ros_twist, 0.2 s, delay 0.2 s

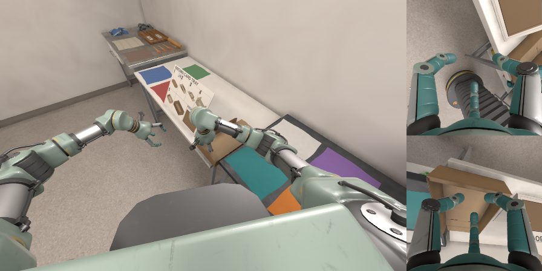R 496 -106 899, 11 -16 -98, 98 18 8, 44, tips 0 -30 147, 26 15 147, -26 15 147. L 594 151 904, 23 -47 -85, 37 -76 53, 76, tips 0 46 147, 40 -23 147, -40 -23 147. Base. Head -10 52. Camera 101 -12 1499, 60 -11 -79, -17 -98 0

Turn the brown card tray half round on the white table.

right_twist: {linear: {x: -0.026, y: 0.020, z: -0.059}, angular: {x: -0.01, y: -0.01, z: -0.18}}
right_gripper: {position: 0.043}
right_thumb: {thumb_x: 0.000, thumb_y: 0.000, thumb_z: 0.000}
right_index: {index_x: 0.000, index_y: 0.000, index_z: 0.000}
right_middle: {middle_x: 0.000, middle_y: 0.000, middle_z: 0.000}
left_twist: {linear: {x: 0.000, y: 0.000, z: 0.000}, angular: {x: 0.00, y: 0.00, z: 0.00}}
left_gripper: {position: 0.076}
left_thumb: {thumb_x: 0.000, thumb_y: 0.000, thumb_z: 0.000}
left_index: {index_x: 0.000, index_y: 0.000, index_z: 0.000}
left_middle: {middle_x: 0.000, middle_y: 0.000, middle_z: 0.000}
cmd_vel: {linear: {x: 0.000, y: 0.000}, angular: {z: 0.00}}
head: {pan: 0.00, tilt: 0.00}
